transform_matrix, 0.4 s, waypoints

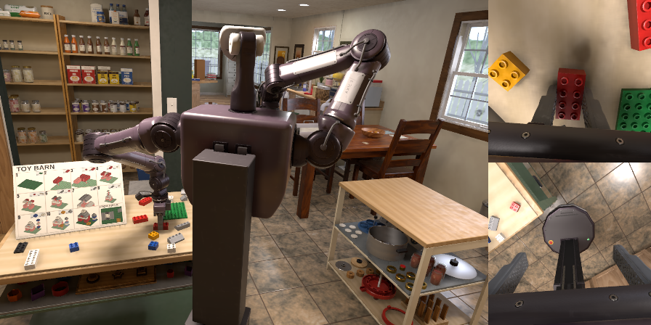R 306 -34 447, 0 0 -100, 0 -100 0, 110. L 346 416 31, 0 0 -100, 92 39 0, 30. Base. Camera -807 -198 789, 92 20 -33, 23 -97 5
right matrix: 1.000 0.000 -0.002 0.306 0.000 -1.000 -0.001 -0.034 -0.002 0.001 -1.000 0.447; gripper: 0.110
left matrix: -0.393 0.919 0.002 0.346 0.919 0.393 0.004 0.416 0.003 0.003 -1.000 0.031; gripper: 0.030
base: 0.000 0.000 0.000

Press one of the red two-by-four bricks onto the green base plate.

right matrix: 1.000 0.000 -0.001 0.306 0.000 -1.000 0.000 -0.034 -0.001 0.000 -1.000 0.447
left matrix: -0.386 0.922 0.003 0.359 0.922 0.386 0.002 0.415 0.001 0.003 -1.000 0.058; gripper: 0.000
base: 0.001 0.000 -0.001
